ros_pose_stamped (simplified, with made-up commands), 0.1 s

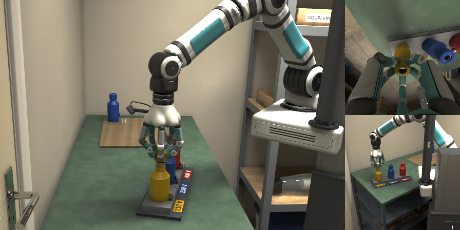R 305 545 176, 0 1 -100, -63 -78 -1, 33, tips 0 -24 146, 23 -7 145, 14 20 146, -14 20 146, -23 -8 145. Base. Camera -265 1391 581, 51 -81 -27, -84 -55 4
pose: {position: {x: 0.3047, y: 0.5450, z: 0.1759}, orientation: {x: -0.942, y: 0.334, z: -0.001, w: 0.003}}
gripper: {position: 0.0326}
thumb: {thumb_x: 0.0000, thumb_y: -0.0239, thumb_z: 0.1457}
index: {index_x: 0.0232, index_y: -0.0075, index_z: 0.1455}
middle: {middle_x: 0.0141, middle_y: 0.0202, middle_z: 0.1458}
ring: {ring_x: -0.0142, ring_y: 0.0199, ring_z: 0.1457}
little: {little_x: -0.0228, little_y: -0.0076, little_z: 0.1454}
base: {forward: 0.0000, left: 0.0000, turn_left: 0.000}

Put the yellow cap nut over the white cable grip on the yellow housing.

pose: {position: {x: 0.3050, y: 0.5452, z: 0.1709}, orientation: {x: -0.942, y: 0.334, z: -0.001, w: 0.003}}
gripper: {position: 0.0179}
thumb: {thumb_x: 0.0000, thumb_y: -0.0043, thumb_z: 0.1348}
index: {index_x: -0.0029, index_y: 0.0023, index_z: 0.1294}
middle: {middle_x: -0.0021, middle_y: -0.0030, middle_z: 0.1288}
ring: {ring_x: 0.0031, ring_y: -0.0042, ring_z: 0.1277}
little: {little_x: 0.0032, little_y: 0.0022, little_z: 0.1294}
